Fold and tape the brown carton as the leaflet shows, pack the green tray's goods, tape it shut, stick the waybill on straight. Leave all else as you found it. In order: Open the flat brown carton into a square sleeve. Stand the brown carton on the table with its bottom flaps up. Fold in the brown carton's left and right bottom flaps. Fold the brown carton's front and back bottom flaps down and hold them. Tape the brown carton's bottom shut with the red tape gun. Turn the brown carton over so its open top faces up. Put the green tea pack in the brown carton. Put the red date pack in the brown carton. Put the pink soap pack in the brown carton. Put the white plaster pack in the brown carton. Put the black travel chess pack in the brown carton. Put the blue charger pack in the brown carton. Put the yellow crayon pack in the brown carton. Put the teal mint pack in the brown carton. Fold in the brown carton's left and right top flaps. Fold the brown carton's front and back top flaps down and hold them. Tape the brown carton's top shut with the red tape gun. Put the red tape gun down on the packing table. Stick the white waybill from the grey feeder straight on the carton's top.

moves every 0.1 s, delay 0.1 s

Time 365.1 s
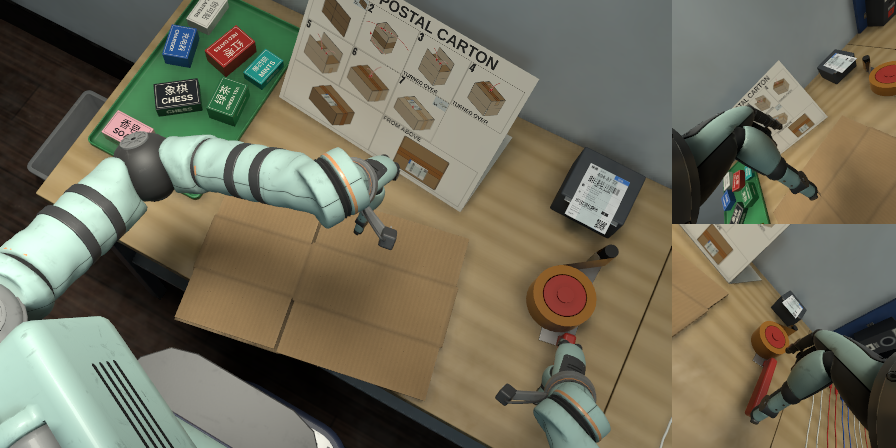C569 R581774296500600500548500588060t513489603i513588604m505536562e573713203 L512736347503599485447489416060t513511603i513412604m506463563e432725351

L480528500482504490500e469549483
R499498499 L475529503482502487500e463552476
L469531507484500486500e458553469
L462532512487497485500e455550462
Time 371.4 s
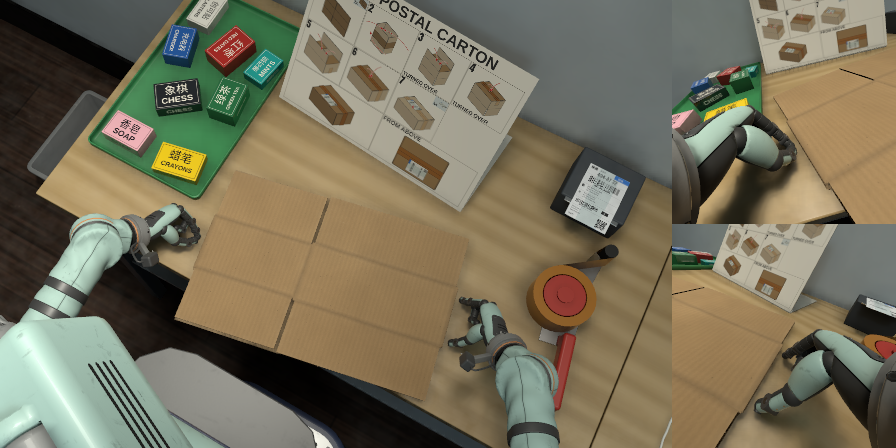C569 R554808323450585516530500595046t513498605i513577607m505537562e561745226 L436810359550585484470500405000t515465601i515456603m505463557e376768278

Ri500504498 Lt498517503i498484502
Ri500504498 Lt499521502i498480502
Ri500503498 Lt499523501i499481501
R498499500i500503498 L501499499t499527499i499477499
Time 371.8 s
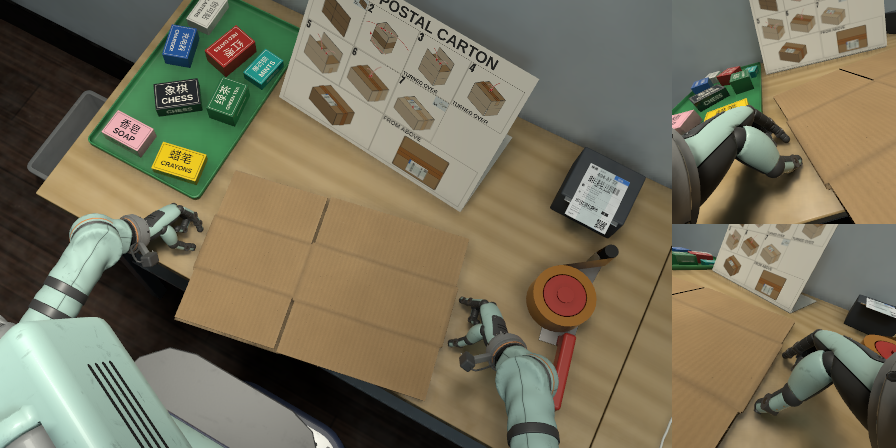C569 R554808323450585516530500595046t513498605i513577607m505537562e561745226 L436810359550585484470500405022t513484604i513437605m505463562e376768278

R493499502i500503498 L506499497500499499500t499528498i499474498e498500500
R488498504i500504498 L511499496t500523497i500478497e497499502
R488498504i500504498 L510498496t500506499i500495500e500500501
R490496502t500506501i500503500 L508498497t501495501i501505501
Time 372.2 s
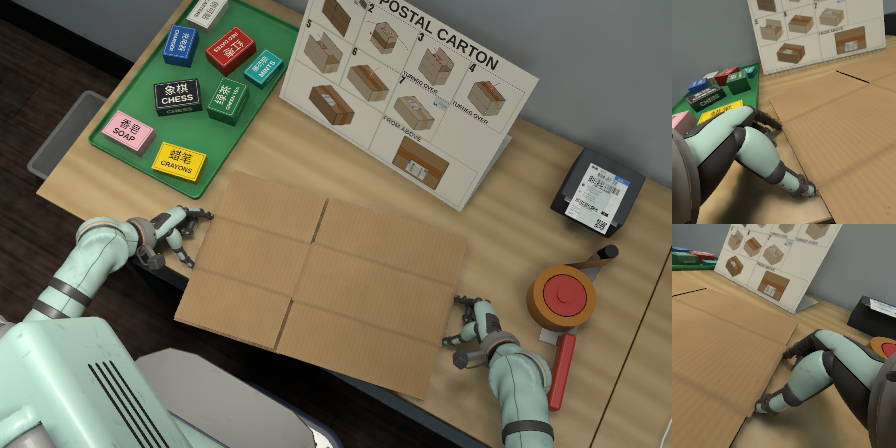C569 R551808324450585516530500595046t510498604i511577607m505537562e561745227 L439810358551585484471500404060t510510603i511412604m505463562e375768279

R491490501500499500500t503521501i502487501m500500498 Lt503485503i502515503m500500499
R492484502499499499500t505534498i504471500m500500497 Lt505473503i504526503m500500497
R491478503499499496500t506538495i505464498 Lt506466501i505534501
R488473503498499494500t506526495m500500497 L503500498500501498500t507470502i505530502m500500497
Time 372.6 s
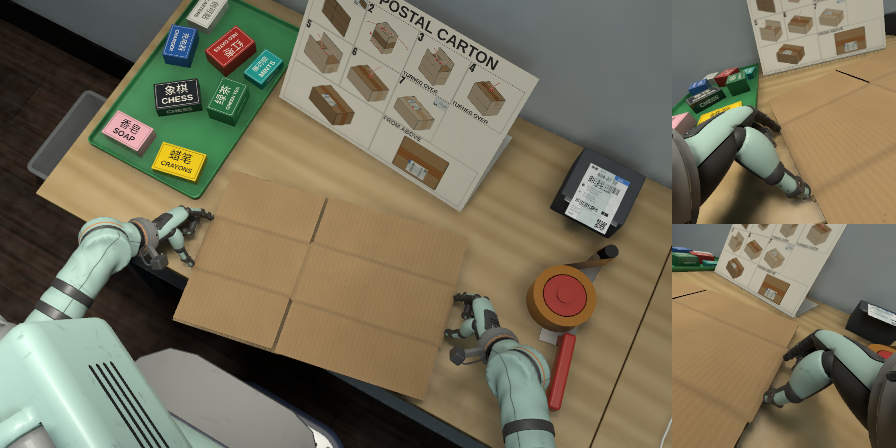C569 R551802324454587515531500595012t511525604i511564608m505537560e563742225 L439809358550585484471499404056t505508603i509415604m505463560e375768279

R484468504497498491500t502502499i503486496m500500497 L503500498500501497500t508471502i505528502m500500497
R480464505496498488500t500487503i501503498m500500502 L502501498500500496500t509470502
R476462506495498487500t499480503i500514498m500499503 L502501499499500494500t509467502i504531501m500500497
R473462508495498486500t500477502i500522499 L503502498499500494500t507478500
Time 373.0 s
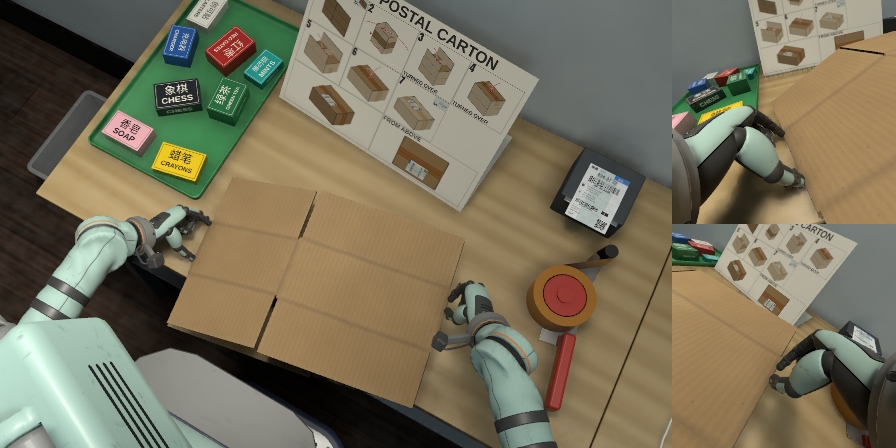C569 R546787325470595509530500595008t512525604i513555604m505536560e566739227 L439809358554583483471500404029t508489605i511432607m505463557e373767280

R471463509495499485500t501471500i501527498m500500502 L505502498498500494500t505494500i503507500m500500498
R470465510495499486500t503465498i502533497 L507502498498501493500t504505500i502498500m500500498
R471467509496499488500t504467496i504528497m500501501 L512501496498501491500t504510500i502493500m500500498
R475468508497499491500t505477495i503515499 L518501493497500490500t503512501i501490500
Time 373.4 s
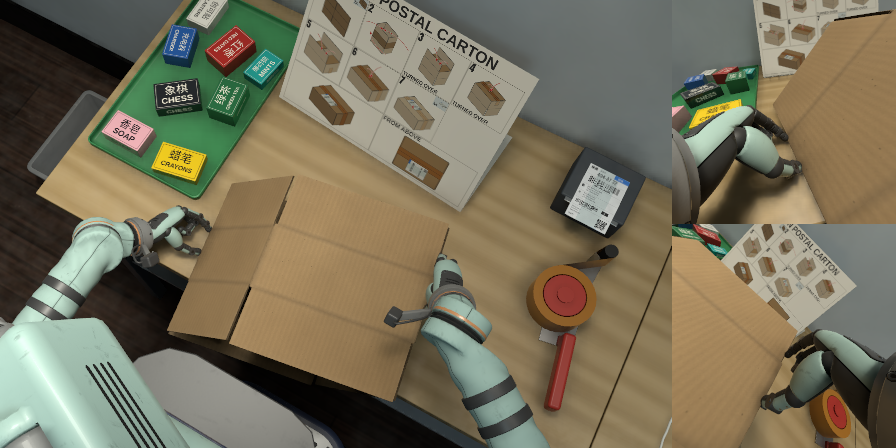C569 R535772329491600503530500595055t510494603i512588602m505536562e567737240 L441809358562576481471500404022t510484605i512436606m505463554e372767280

R480472506t505487496i503505500 L529501490497500490500t503511501i500490500
R485477504500500501500t506495498i502498501 L538500487497500489500t502509500i500492500m500500501e514504501
R489485502501500505500t506500500i501495502 L541500485497500488500t502506499i500494499m500500503e512503504
R488492503502500507500t504504501i500494502 L538500486496500487500t502505499m500500504
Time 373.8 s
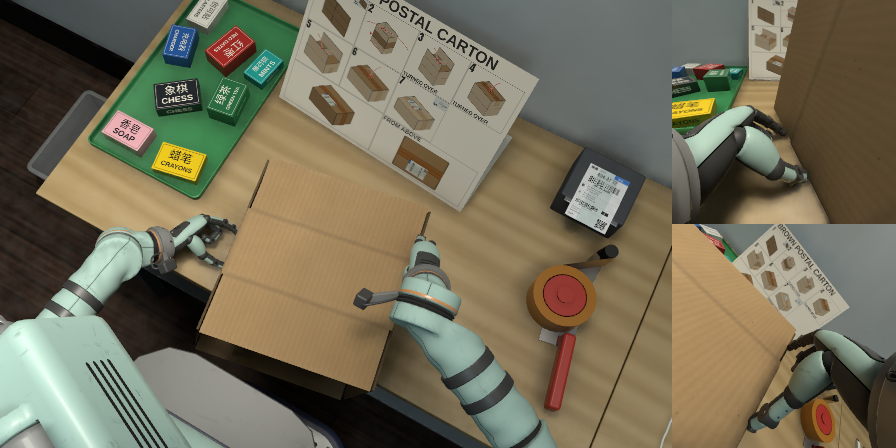C569 R528763331492600503530500595068t514483600i515591603m505537562e566735247 L456810353573564478471500404039t511496605i513425606m506463555e377768281

R481498505502500507500t503508503i499493503 L529500489496500486500t502504500i500496500m500500504
R473502508502500507500t502510503i498492502 L519500493496500486500i500497500
R466504510502500506500t503511502 L507500497496500489500t502503500m500500502
R464506511502500504500t498510501i499495500 L496499501498500493500t502501500m500500502
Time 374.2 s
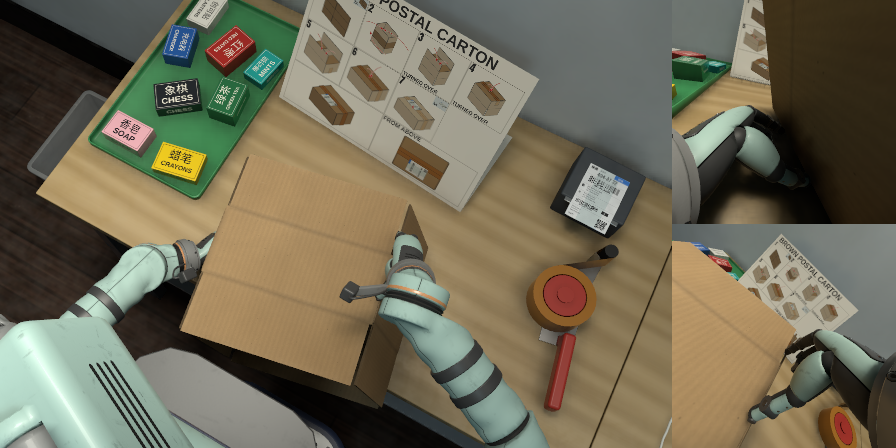C569 R517764334482598505530501596055t517492603i512582605m505537562e562740252 L465810350584548474470500404045t511500605i512422606m505463558e379769284

R470508509502500503500t498507501i500497500 L479497506t502496500i501504500m500500501
R475511506501500503500t497503501 L465495511500500501500t502492501i501508501m500500498
R475515506501500503500t494501501 L459495512501500502500t501494500i501506500
R475518507501500503500 L462496511501500502500t500505499i500494499m500500503
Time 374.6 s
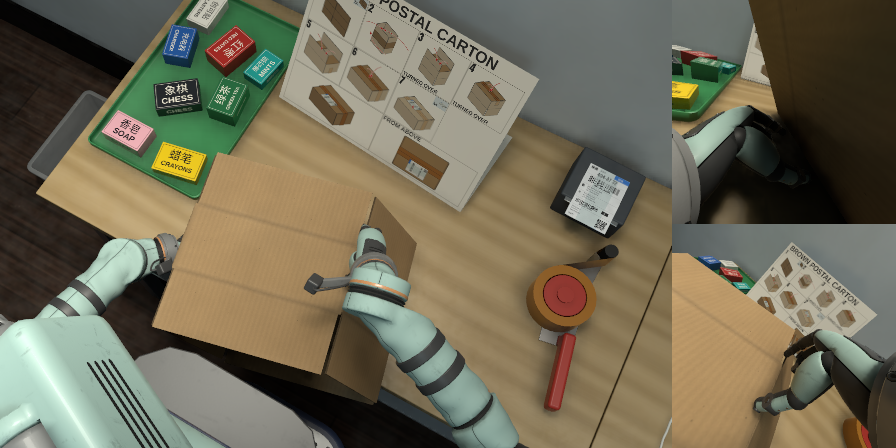C569 R504769338477597507530501595048t515498604i512580605m505537562e554746257 L452809354584547474471500404036t513494605i513428607m506463558e371767285

R485512504t498500500i501501500 L479498507
Ri500501500 L494499502
hold
R502499499
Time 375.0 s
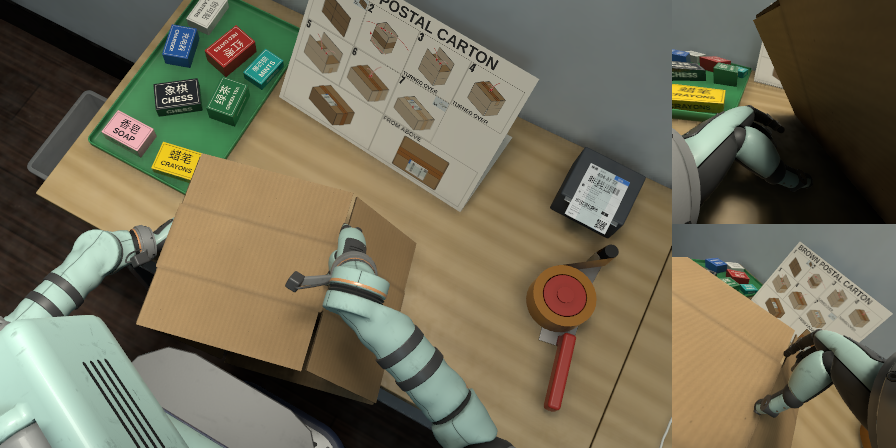C569 R500772339475597507530501595049t514497604i513581605m505537562e551748258 L447809356584548474471500404047t513501604i513420605m505463562e368765286

Rt499502500
R500498499501499500500 Li500501500
R509492496t498497501i500505500 L500498499500500501500t500505500i500495500
R524484491500500498500t499494500i500506500 L501497499t500507500i500494499
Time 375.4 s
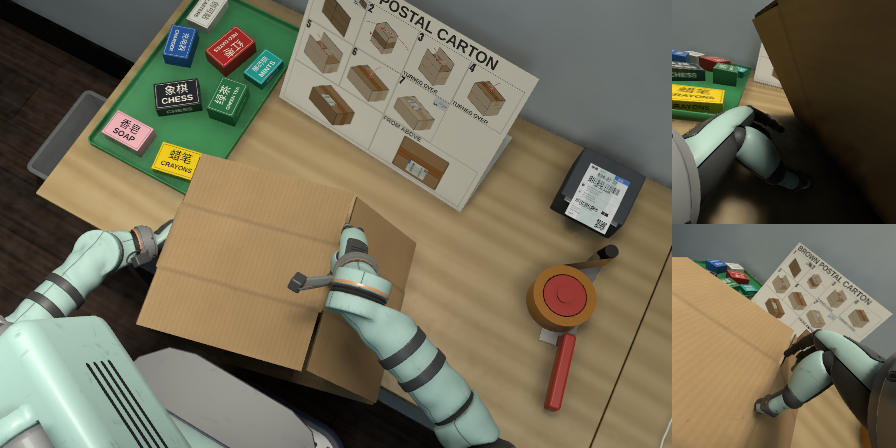C569 R502771339475597507529500596049t513497604i512582605m505537562e552747257 L447809356584549474471500404049t513503604i513419605m505463562e368765286

R534481488t499493498 L503495498501500501500
R536483487t500495498 L505493497501500501500
R534490487501500505500t500498500 L506492496
R530496488504500512500 L507491496501500501500
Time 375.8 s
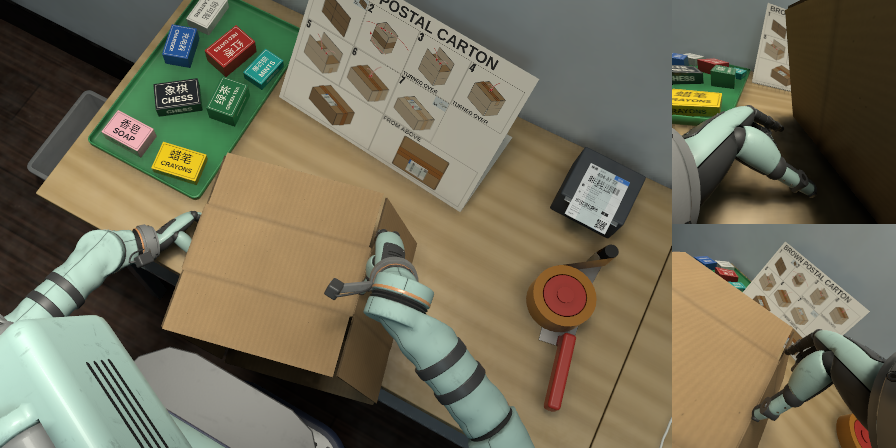C569 R517765334474596508529500596057t512491603i513585605m505537562e562741248 L449807356583550475471500404056t513509604i513417606m505463562e367765286

R531501488505500516500t500501501 L511486495501500502500i500496499
R535505487505500516500e507497457 L515479494501500503500e502502498
R536510488506500516500 L518474493501500503500e508504495
R532515489506500517500 L520472492501500503500
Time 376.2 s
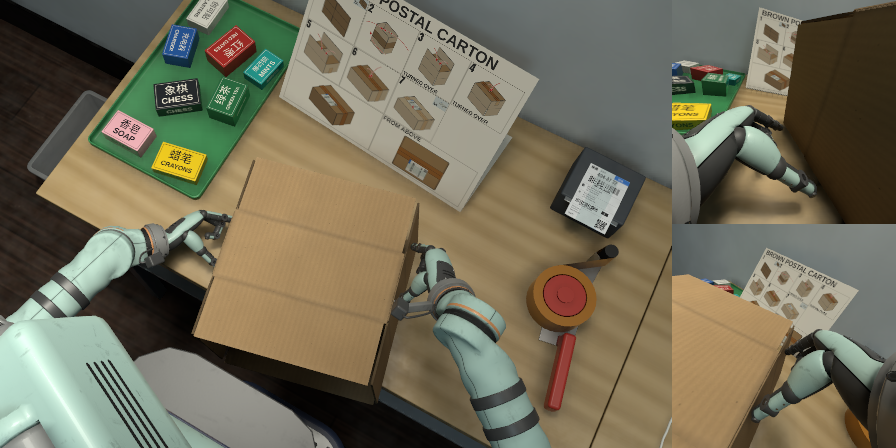C569 R531767330451586514529501596057t512491604i513585605m505537562e566739230 L455799353581554475471500404057t513509604i513414605m505463562e368766285

R523516491509500514500 L518475493504500501500
R512515494513499508500 L512482495509500498500
R504513497516498504500 L506487496513500496500
R500512498518498502500 L504490497516500495500
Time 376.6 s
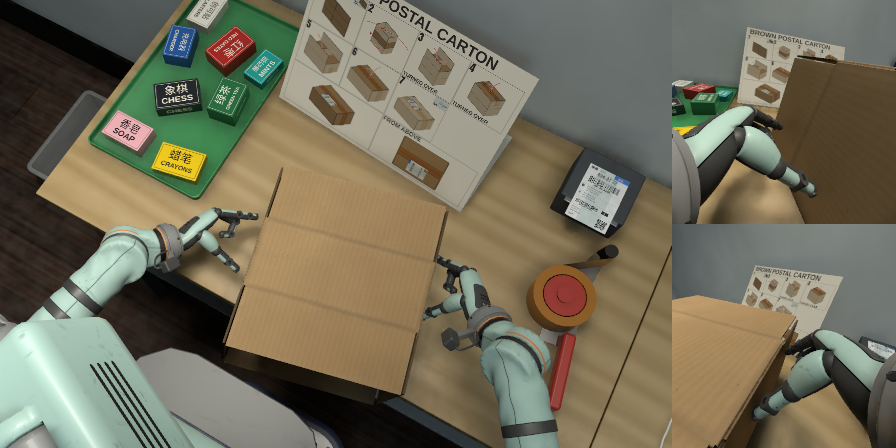C569 R538774328438573527528488595057t512491604i513585605m505537562e562743220 L461791351581556482471512405058t513509604i513413605m505463562e372767281

R499513498519498501500 L504492497517500495500
R499513498518497501500e468530493 L504492496516500495500
R500513498518497501500 L505491496516500494500
R499513498519498501500 L508490496516500493500
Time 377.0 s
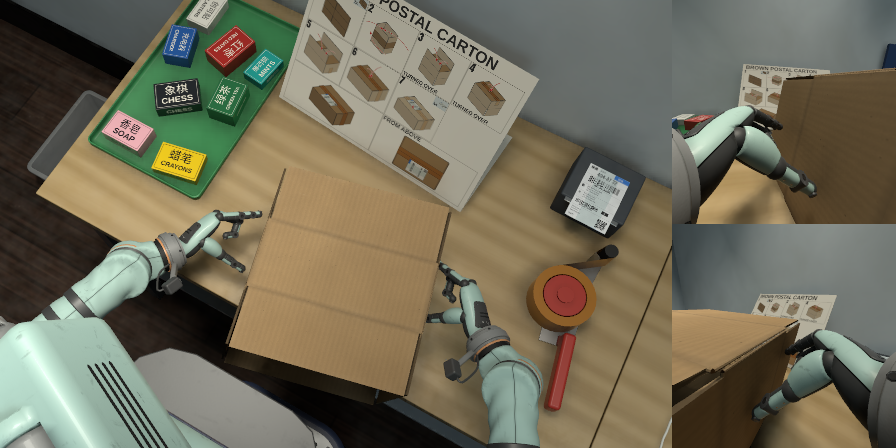C569 R538780327434561544525463590057t512492604i512585605m505537562e549756217 L464787350585552496473538412058t513509604i513413605m505463562e366765284

R499513499519498501500 L504494498516499495500
R499513500518498501500 L499496499515499496500
R499509500513498500500 L500494499512500496500
R499503499506499500500
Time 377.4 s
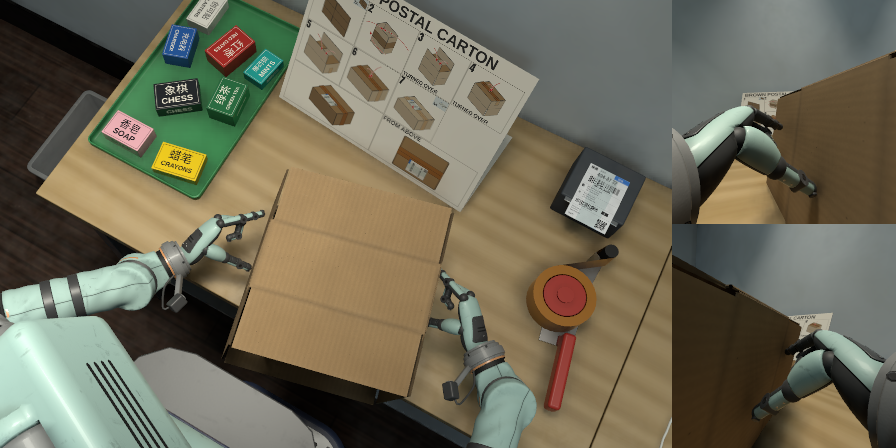C569 R538785327432547556524442578057t512492604i512585605m505537562e534765221 L465785350588547508476558422058t513509604i513413605m505463562e356757304

R500499498i500502499
L501497498
hold
hold
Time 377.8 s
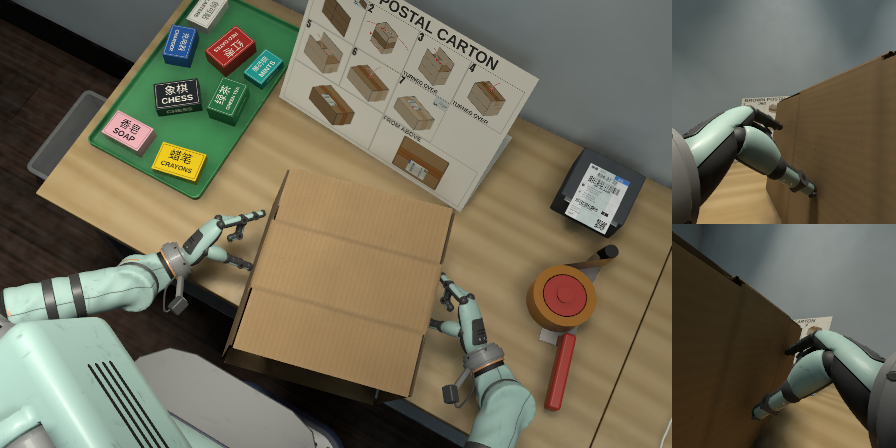C569 R538785327431546556524441577056t512492604i512584605m505537562e533765222 L465785350588547509476559423058t513509604i513413605m505463562e357757304

hold
Ri501504499
R499499500i501505499
hold
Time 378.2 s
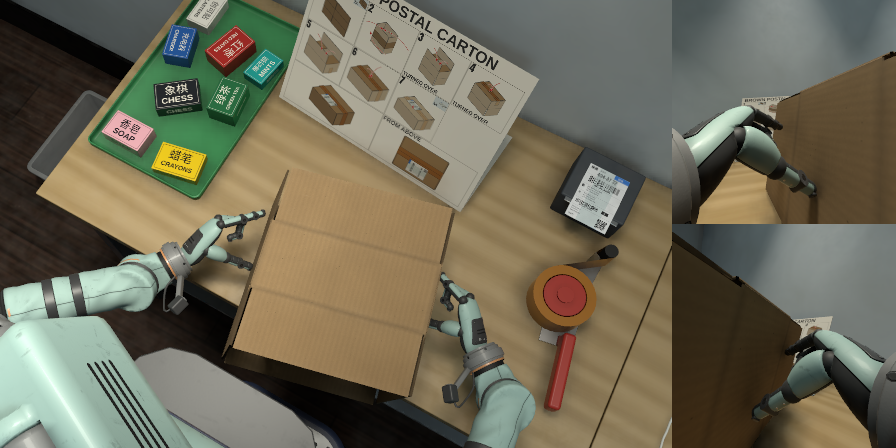C569 R538785327431546556524442578057t512492604i513586605m505537562e533765222 L465785350588546508476559423058t513509604i513413605m505463562e357757304

Ri501503499
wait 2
R494498496 L496499493
R489498493500498500500i500503499 L494499487500499500500
R486498492 L493498485500498500500
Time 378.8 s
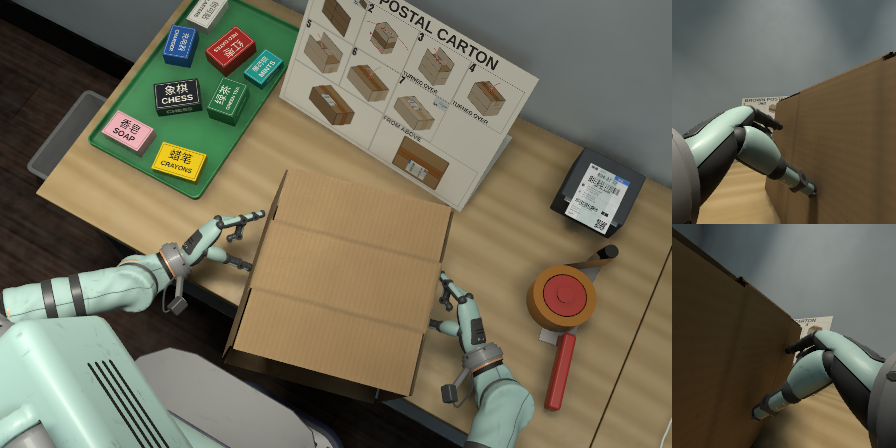C569 R537785326431546556524442578058t512492604i513588604m505537562e533765220 L464785348588546509477559423058t512508604i513413605m505463562e355757302

R486498492501498500500 L493499484500497499500t501500500
R486498493501497500500i501499500 L493499484
R487499493500497500500 L494499486500498500500
R491500496i502497501 L498499491t503500500
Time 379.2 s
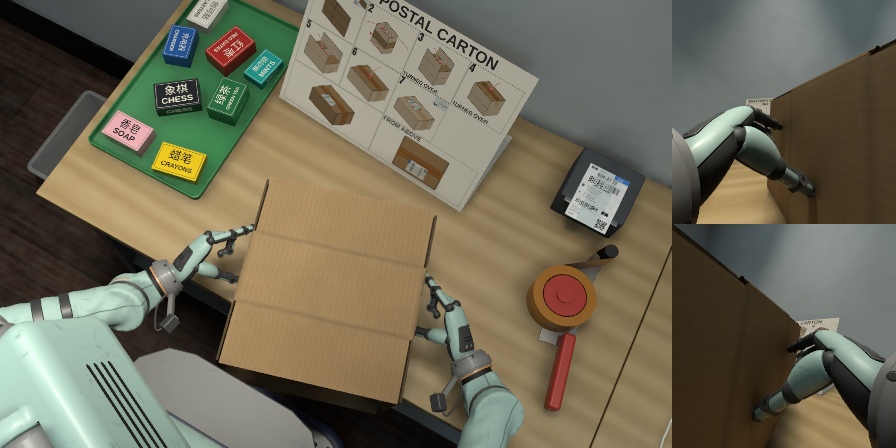C569 R531785323429546554521441578060t511491604i512590603m505537562e531766217 L461785342588546511479559422058t510508604i512413604m505463562e353756294

Rt503501501i502496502 Lt504500500
R497500501t504501501 Lt505500500
Rt505501501i503494503 Lt506500500
R497499501500500500500t504503501i502494502 L503499500
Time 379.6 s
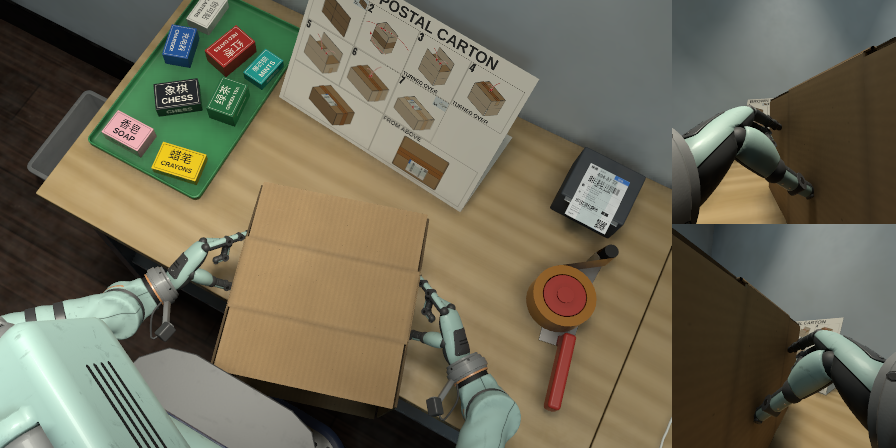C569 R531785322429546553520442579060t510491603i511590603m505537562e531766216 L460785340588547512479558422058t510508603i512413604m505463562e352756293

R497492501498500501500t503511503i501488504m500500498 L503493501498500500500t507499501e502502494
R497485501495501501500t503520504i502481504m500500497 L504487502494500502500t507499501e508508475
R498482501493501502500i502480504 L508478500494501500500t508498501i502500501e525518446
R497482500493501503500t504510502i502490502m500500497 L507475500495502499500e558526416
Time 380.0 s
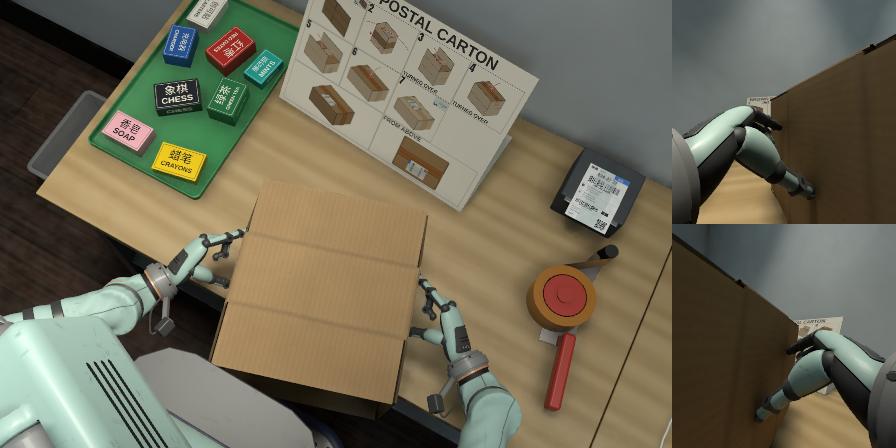C569 R531781322429549551522446582051t508496605i511583605m505537560e535763214 L461781341587549509478554419059t509509603i511413604m505463562e356759282

R496481500491502504500t506503501i502496501m500500497 L504481506491503503500t510497501e567522432
R496481500487504505500t507499501i503499501 L505485511486504506500t511496501i504500501e547515480
R496482502485506506500t507498500i503501500m500500497 L507485516483505506500t510496501e523511517
R495482503485506506500t506497500i502503500 L508484519483505506500t510496501e509509537
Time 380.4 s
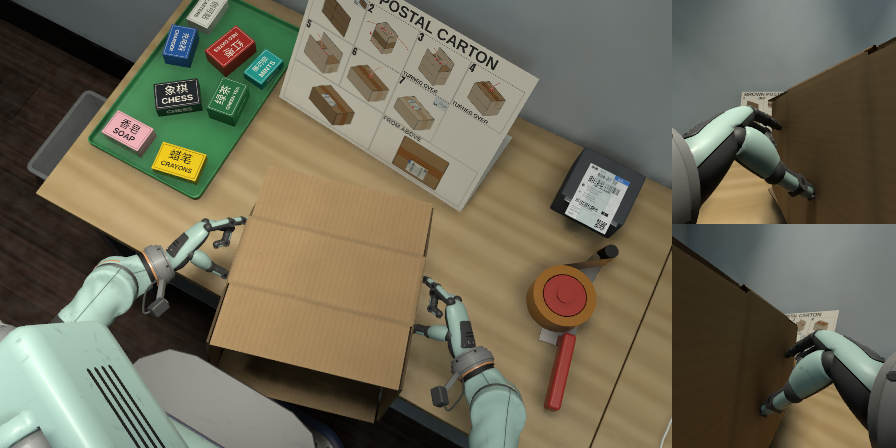C569 R531773321429553546529462588047t506499605i510580606m505537557e549754210 L462773344584553495470539413059t511509603i512413604m505463562e375767270

R495483502485506506500t506496500m500500501 L508484518484506506500t510495501e501506547
R495484501485506507500i502505499e532468504 L509486516484506506500e501503550
R496486501485506508500m500500503e519481506 L510487514484505507500
R497487500485506508500t507496500 L510487513484505507500t509496500i502503501
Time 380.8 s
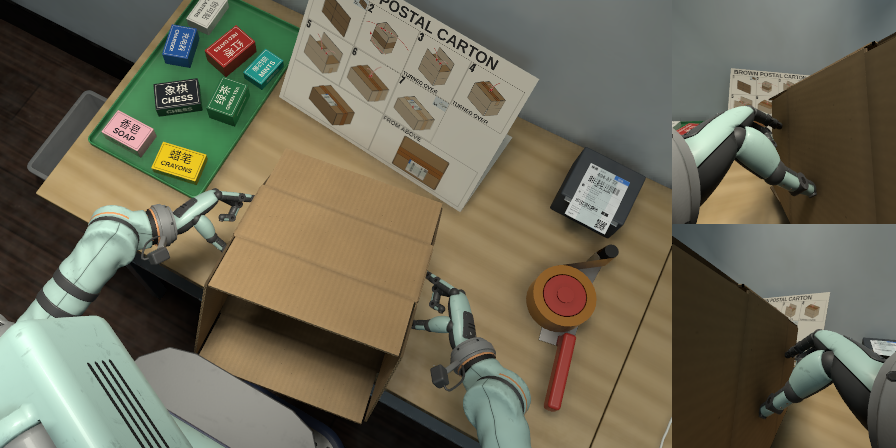C569 R531767322428557540540487591049t506497605i510581606m505537557e562740211 L464767351578557474459514410058t512508603i514412604m505463562e374768292

R497489501486506508500m500500502 L510489513485505508500i501503501
R497490501486506508500i503503500m500500502 L510490513485505508500t509497500i501504501
R497491501485506509500 L510492512485505508500t510498500
R496494501485507509500t507498500 L510495511485505509500
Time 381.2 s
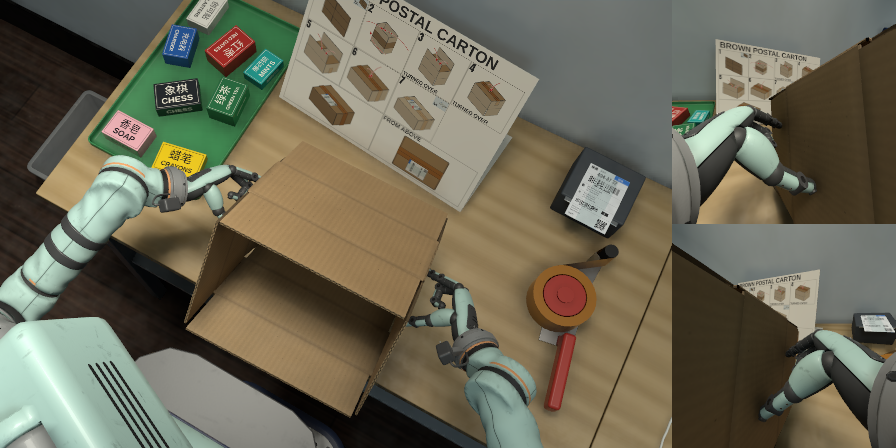C569 R531763321425557533548512587052t506495604i510583605m505537560e565737214 L467763357568557454451488414057t514507603i514411604m505463562e375763314

R496496501486507509500m500500501 L511496511485505509500i501505502
R496497501487506510500 L511498511486505510500i500505502
R496500500487506510500 L511500510486505510500t508497500i500506501e517482534
R496502500486506510500 L511501509486505510500t507498500e519482531
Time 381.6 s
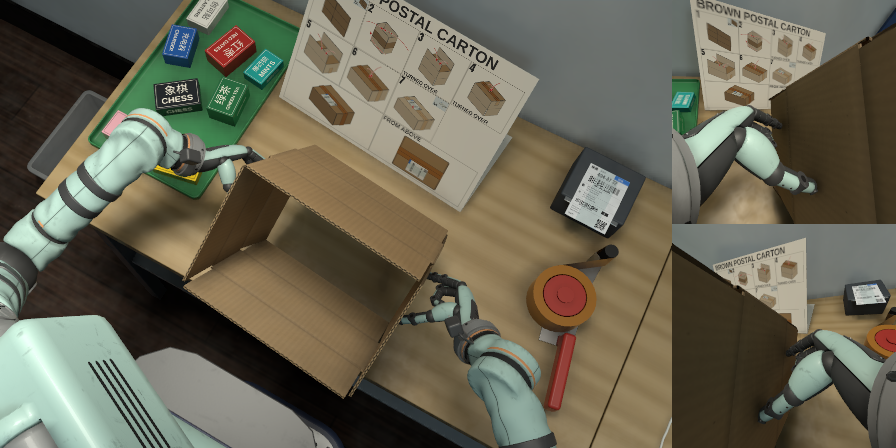C569 R530763321420553528552538577054t506493603i510584605m505537561e568734218 L471763363555554436447463424057t515507603i513412604m505463562e380755331

R496503501487506511500 L511504509487505511500t506497500i501505501e520482529
R496506501487506511500i503502500 L510507509487505512500t505497500e522482526
R496508501487506511500m500500501 L510508508487505512500t504497500i502506502
R496510501487506511500 L510510507487504512500t503498500i502508502
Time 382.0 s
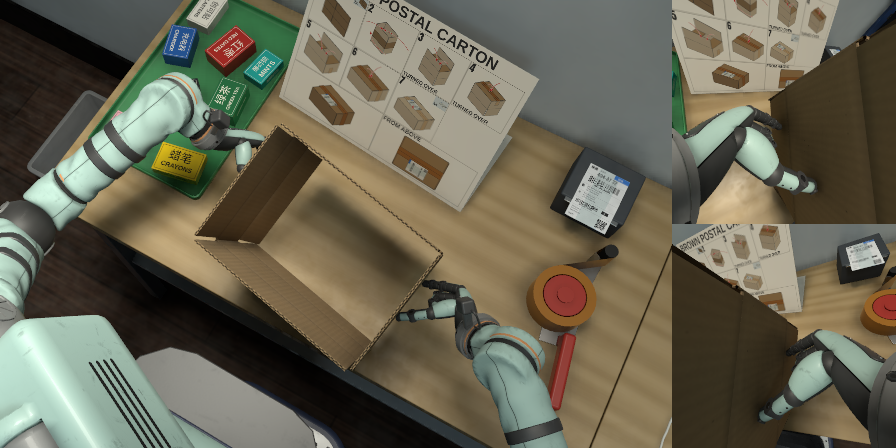C569 R530765321414545525550560562055t506493603i511585605m505537561e570732222 L474765368541546421449440439056t514507603i512413604m505463562e388746343

R496513501487505511500i502501500 L508514504487503512500t502498500i502510503
R497516501487503512500 L506517502488502512500t504498500i502511503
R497517500490502509500 L504516501491501509500t502498500i502512503
R499515499494501506500 L501514500494500506500t504498500i502511502
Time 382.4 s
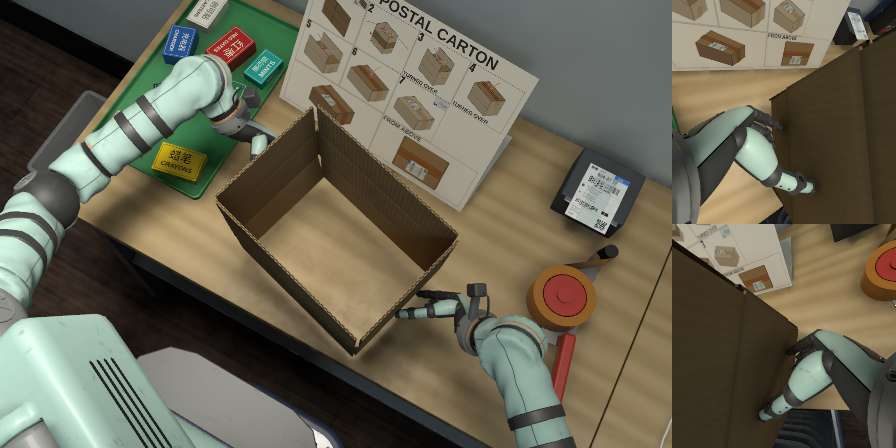C569 R529772321409535522541579546054t507494604i511585605m505537562e570733226 L476772370530535411458422454054t513506603i512417605m505463562e398741349

R504507494498500502500 L494507504t501498500
R511498487501500499500 L486498511501500499500t503499500i502507501
R516494483502501498500m500500501e501494481 L481494515503500498500t500502501i500497500
R517493482502500498500t500498500i500501500 L481493516503500498500t500504501i499489498
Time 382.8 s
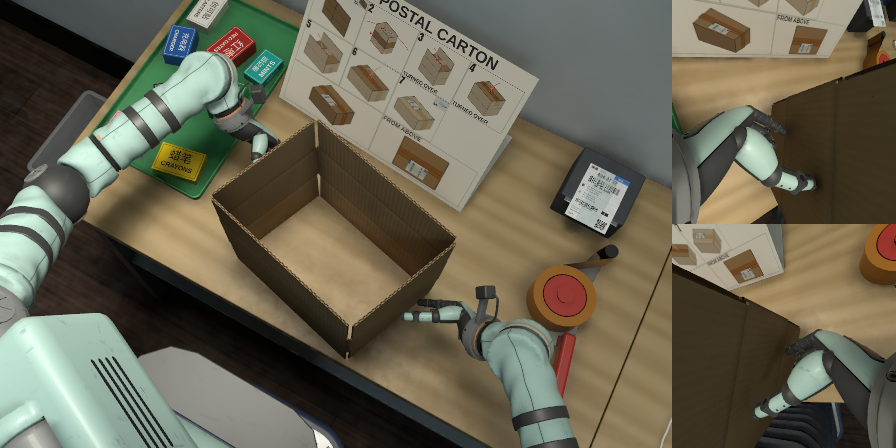C569 R533774317408534522540581544055t512493604i513586605m505537562e570732222 L472774374529534410459420457047t516504603i514426607m505463562e397740350

R512495488502500498500 L487495511t499503501i499488498
R504498496501500499500t500499500 L495498504t497501500
R500499499
Lt498500500
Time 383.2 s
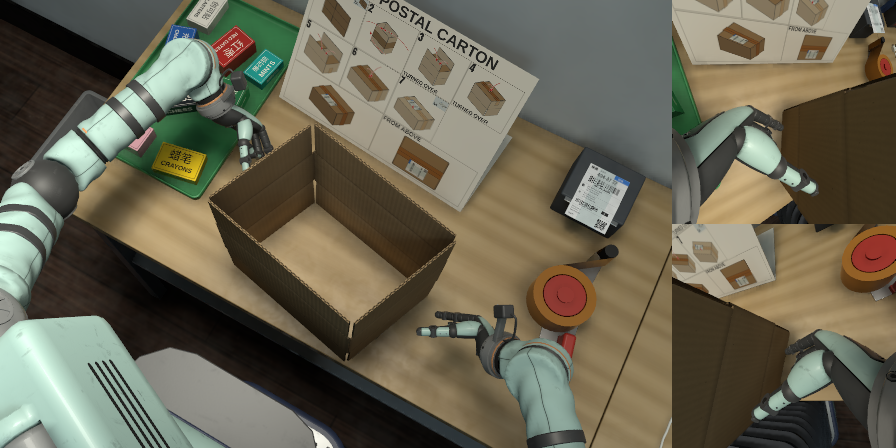C569 R537773313409535522542579545057t512491604i513586605m505537562e570730218 L468773378529535411458421455057t514508604i513414605m505463562e395738350

L499498499
R499494499e503490502 L499494499e497493502
R499486499e507474503 L499486499501500499500e495478505
R499479499e507464504 L499478499e495467505
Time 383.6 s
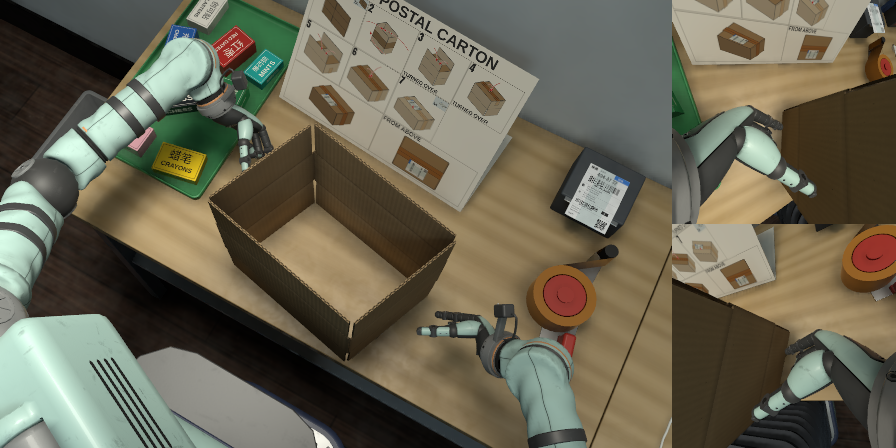C569 R537772313409535522542579545057t512492604i513586605m505537562e572725219 L468772378529535411458421455057t513508604i513414605m505463562e394734352

R499476499e505463504 L498475499e497464504
R499478499e504467504 L498478499e500467503
R500482500e502472504 L499483500e502472502
R500490500e502482504 L500491500e502482502
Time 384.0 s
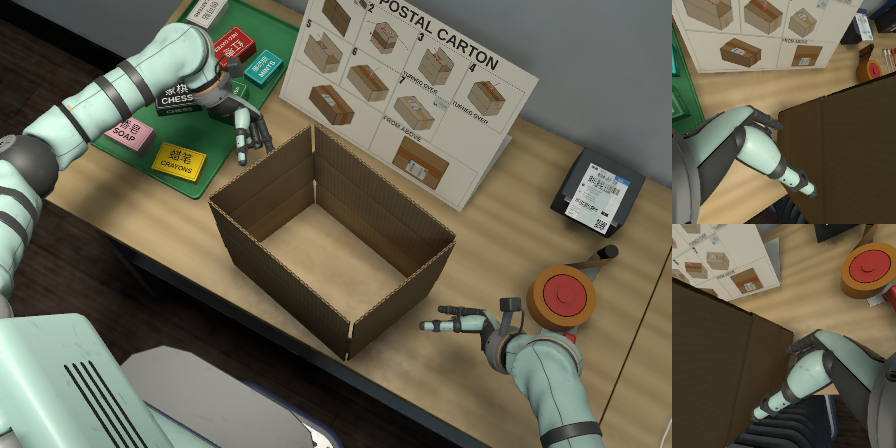C569 R537762313409535522542579545057t512492604i513586605m505537562e574710220 L468762378529536411458422454057t513508604i513414605m505463562e393720353

Re502493503
hold
hold
hold
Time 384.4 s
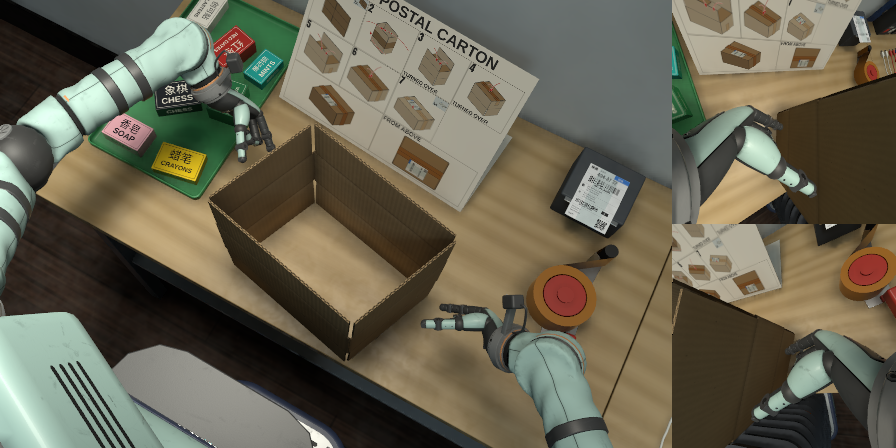C569 R537761313409535522542579545057t512492604i513586605m505537562e574708221 L468761378530536411458422455057t513508604i513414605m505463562e393719353

hold
Rt500499500i500503499m500500501
Rt500493497i501510496m499504512
Rt499485493i503515493m498526531
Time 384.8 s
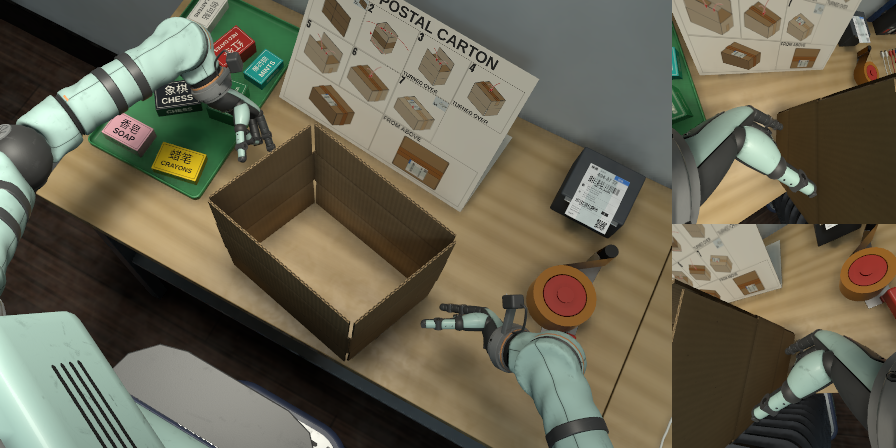C569 R537761313409535522542579545058t512491604i513587604m505537563e574708221 L468761378530536411458422454057t513508604i513414605m505463562e392719353

Rt500481488i504519488m498551532
Rt499484489i504517488m499563518 L499498499
Rt499490491i503511490m500553499
hold
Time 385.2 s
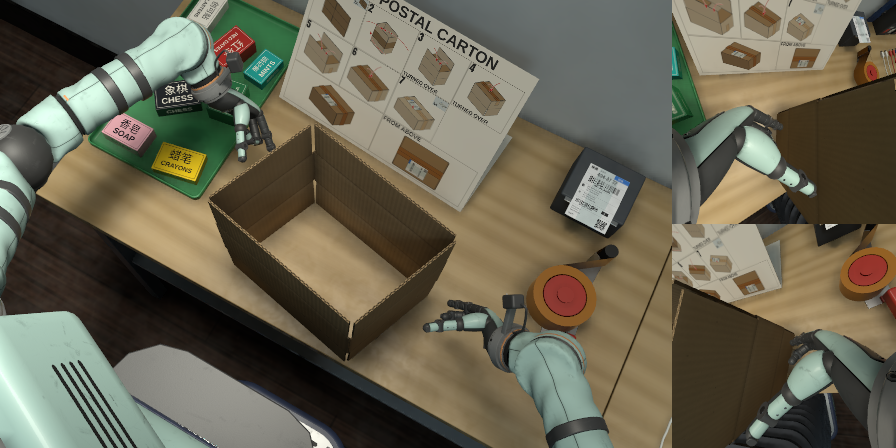C569 R537761313409535522542579545080t512472593i517607593m503590598e574708221 L468761378530536411458422454057t513508604i513414605m505463562e392719353

Rm500513494
Rt501499499
Rt502500499 Lt506497501i500497499m500500502
Lt531478500i502487494m499499515
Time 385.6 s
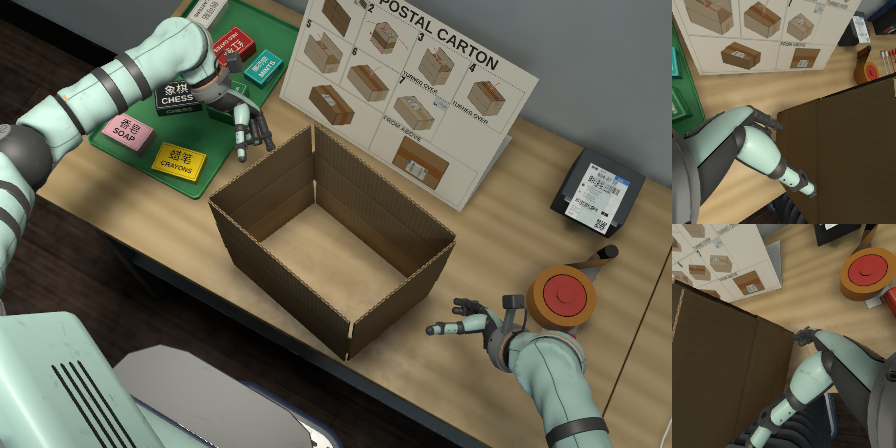C569 R537761313409535522542579545080t512469589i518610590m503610591e574708221 L468761378530536411458422454057t513508604i513414605m505463562e392719353

Lt548453489i506475486m498472540
Lt543432472i508471480m498428535
Lt511426460i507478483m499412508
Lt487444467m500432484
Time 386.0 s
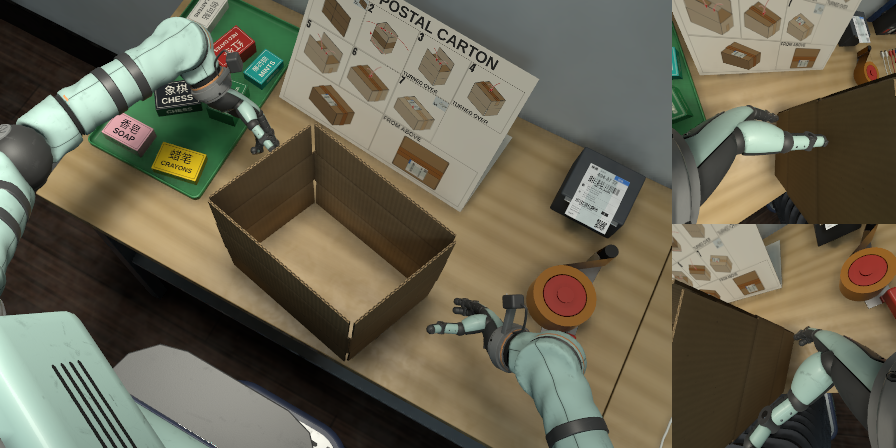C569 R537761313409535522542579545080t513469589i518610590m503611591e574708221 L468761378530536411458422454040t566457589i519389591m503420607e392718353

hold
Lt489488492i501497496
Lt494496498
R499495499504497498500 L498498499502502499500i500499498
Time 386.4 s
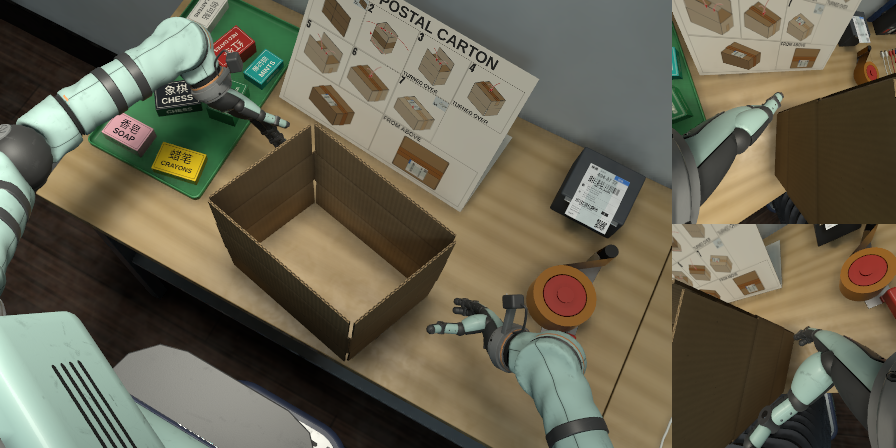C569 R537761313409535522542579545080t513469589i518610590m503611591e574708221 L468761378530536411458422454024t549414563i522383586m503372587e392718353

R499490500509493495500 L495496498506506496500t498499500
R499486500512491492500 L494495498508509494500i500497496
R499485500513490492500 L494495498509510494500
R500486500513489492500 L494495498509510494500
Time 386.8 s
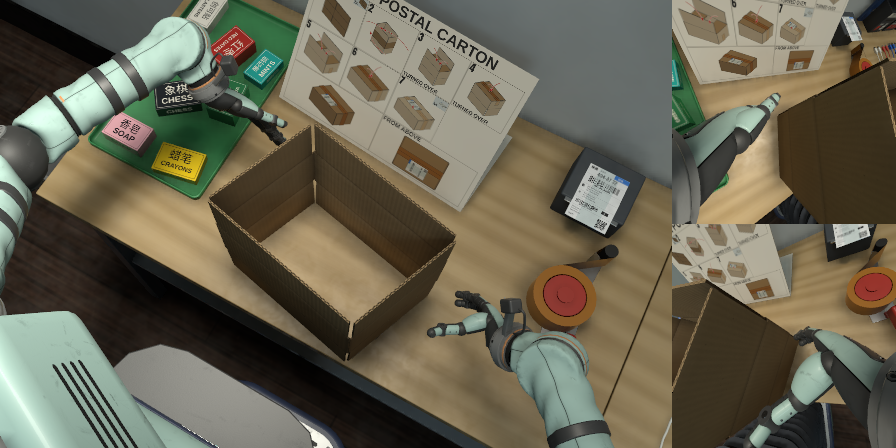C569 R538757313410540518542568560080t513469589i518610590m503611591e574707218 L466760377523542412449429452022t547413563i522384586m503372586e390719353

R499486500513489492500 L494495498509510494500
R499486500513490492500 L494495497509510494500
R499486500513490492500 L494495497508509494500
R499486499513489492500 L493494498508509494500
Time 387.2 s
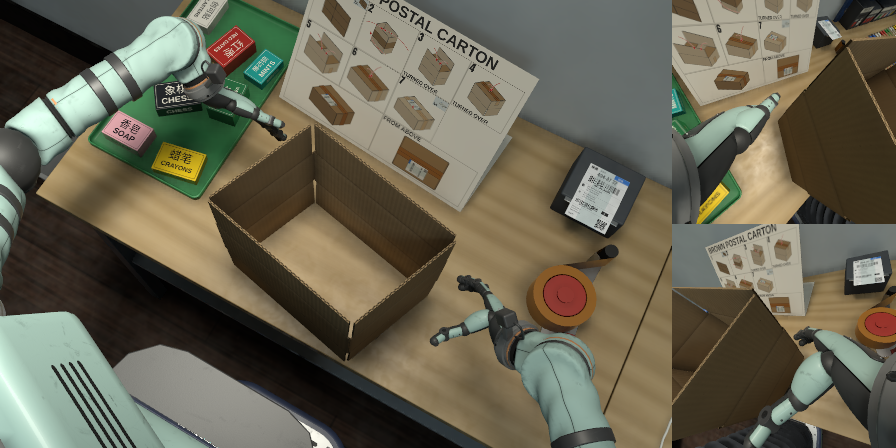C569 R538752313413548512538549579080t513469589i518610590m503611591e574708216 L463759377514553416436441452023t547413563i522383586m503372586e387720352

R499486499513489493500 L493495498509510494500
R499486500513490493500 L494495497509510494500
R499486500513490492500 L494495498509510494500
R499486499512490492500 L494495498508510494500
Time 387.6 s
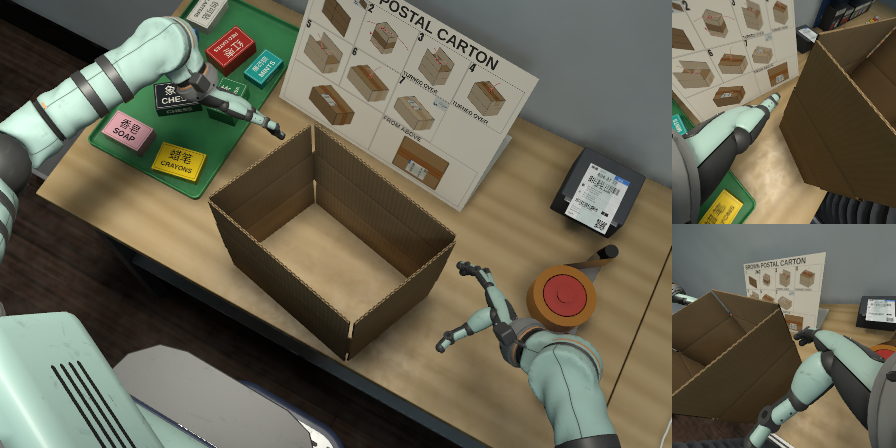C569 R538746313417556509528528592080t513469589i518610590m503611591e573709214 L461757376508563423424454455023t547413563i522383586m503372586e384720351

R499486499512490492500 L494495497508509494500
R499486499513490492500 L493495497509509494500
R499486499513489493500 L493495497509510494500
R499486500513489493500 L493496497508510494500
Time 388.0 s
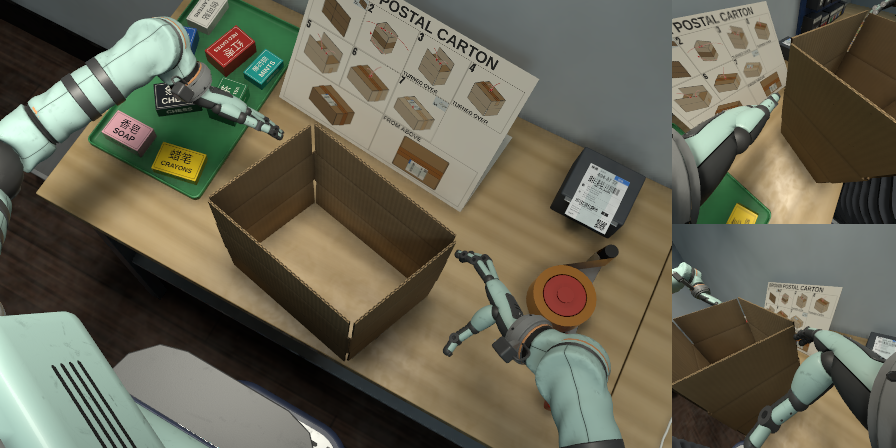C569 R538741313423564508515506599080t513469589i518610590m503611591e572711213 L458756376503573431414467461023t547413563i522383586m503372586e381722349

R499487500513490492500 L494495498508510494500
R498488500513490492500 L494495498509510494500
R498489500513490492500 L493496497509509494500
R497491501513490492500 L493495497509509494500
